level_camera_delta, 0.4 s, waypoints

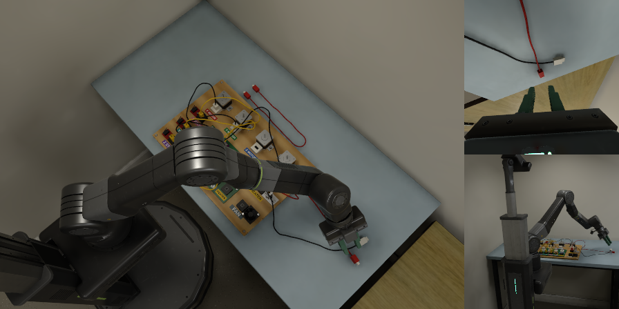R 246 1150 174, 34 83 -44, 90 -14 42, 27. Base. Camera 1237, -7 93 37, 100 7 0

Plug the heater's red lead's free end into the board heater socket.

R519537488469487500500 B500500500
